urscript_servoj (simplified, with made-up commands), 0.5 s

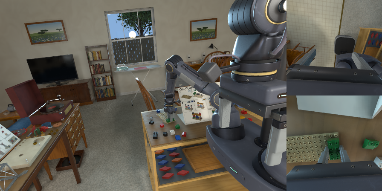R joints 38 43 -43 95 36 35 76, 232 -598 34, 0 -1 -100, -18 98 -1, 30. L joints -1 -2 9 88 -19 97 8, 352 274 462, 0 0 -100, 0 -100 0, 110. Torso joints 577. Base. Camera 573 503 661, -12 -94 -33, -98 16 -11
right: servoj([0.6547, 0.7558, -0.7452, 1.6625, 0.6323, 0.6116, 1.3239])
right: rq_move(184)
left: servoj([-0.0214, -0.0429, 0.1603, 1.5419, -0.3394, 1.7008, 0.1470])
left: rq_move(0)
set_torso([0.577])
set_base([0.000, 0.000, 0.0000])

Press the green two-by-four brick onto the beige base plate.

right: servoj([0.6498, 0.7487, -0.7483, 1.6706, 0.6295, 0.6094, 1.3245])
right: rq_move(143)
left: servoj([-0.0221, -0.0425, 0.1610, 1.5383, -0.3395, 1.7043, 0.1472])
set_base([0.000, 0.000, 0.0003])
